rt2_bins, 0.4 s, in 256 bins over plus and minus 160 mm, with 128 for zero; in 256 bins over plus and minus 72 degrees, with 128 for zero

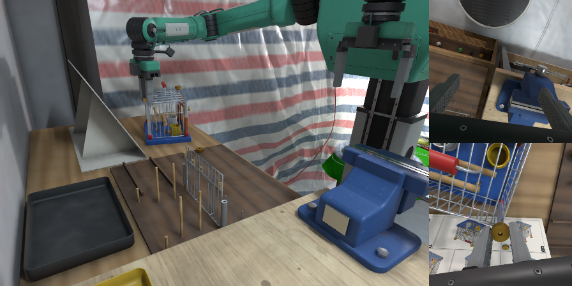R 556 -484 167, 0 0 -100, -12 99 0, 24. L 323 100 283, 0 0 -100, 0 100 0, 110. Base. Camera 911 373 387, -55 -74 -39, -81 59 2

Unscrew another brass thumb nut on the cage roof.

0 128 128 128 128 128 38 165 128 128 128 128 128 128 0 128 128 128
